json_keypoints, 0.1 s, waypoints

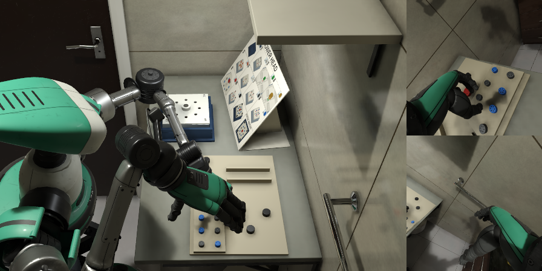R 439 -272 485, 0 0 -100, 100 0 0, 96, tips 15 -12 123, 21 106 124, 4 106 125, -13 107 122, -28 104 102. L 482 59 47, 1 -1 -100, -86 50 -1, 33, tips 15 -22 124, 24 -70 125, 7 -70 125, -10 -40 66, -21 -39 59. Base. Camera 427 -762 1154, 1 72 -69, 100 -1 1
{"right": {"points": [439.4, -271.9, 604.5, 381.0, -271.9, 484.7, 497.0, -271.7, 484.3], "thumb": [14.9, -12.0, 123.1], "index": [21.1, 105.6, 124.2], "middle": [3.9, 106.3, 125.3], "ring": [-12.5, 106.7, 121.6], "little": [-28.2, 104.4, 102.2]}, "left": {"points": [481.3, 59.6, 166.6, 459.4, 72.1, 46.3, 505.3, 45.5, 46.9], "thumb": [14.7, -22.3, 124.5], "index": [23.5, -70.2, 125.4], "middle": [6.5, -70.4, 125.1], "ring": [-9.9, -40.3, 66.2], "little": [-21.0, -38.7, 59.3]}, "base": [0.0, 0.0, 0.000]}

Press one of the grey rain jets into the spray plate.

{"right": {"points": [439.0, -271.9, 604.6, 380.8, -271.9, 484.6, 496.8, -271.9, 484.5]}, "left": {"points": [480.7, 60.3, 153.3, 461.9, 70.5, 32.9, 503.1, 47.2, 33.8], "thumb": [14.7, -24.5, 124.5], "index": [23.5, -67.9, 125.4], "middle": [6.5, -68.0, 125.1], "ring": [-10.0, -40.4, 65.2], "little": [-21.6, -39.6, 59.3]}, "base": [0.1, 0.2, 0.000]}
